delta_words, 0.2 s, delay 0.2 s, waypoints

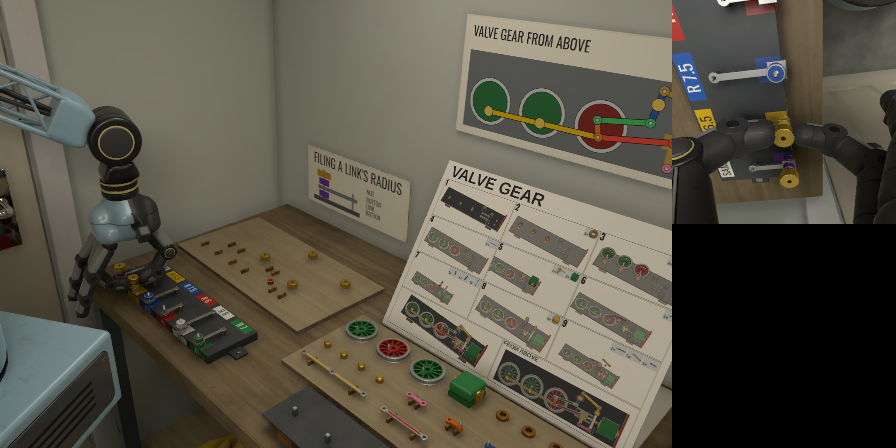R -356 577 933, 0 100 0, -83 0 -56, 13, tips 0 -19 157, 30 98 175, 0 17 160, -30 98 175. Base. Camera 612, 1 44 90, 100 -1 0

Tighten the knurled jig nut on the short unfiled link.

R away 2 cw 27 close 13t500512494i500496501m500478488r500498501 B500500500
